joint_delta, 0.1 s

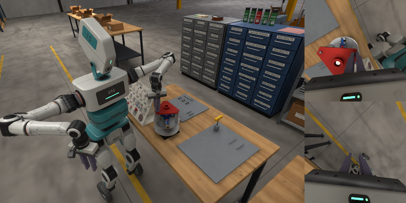R joints 129 66 -121 113 -75 89 -77, 399 -328 1028, 0 0 -100, -86 -50 0, 30. L joints 126 64 -112 136 -72 87 38, 306 241 1024, -1 0 -100, -50 -87 0, 8. Torso joints 385. Base. Camera 1042 -475 1789, -61 56 -56, 70 72 -5

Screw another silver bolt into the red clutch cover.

L483503520502496507227493 B500500500
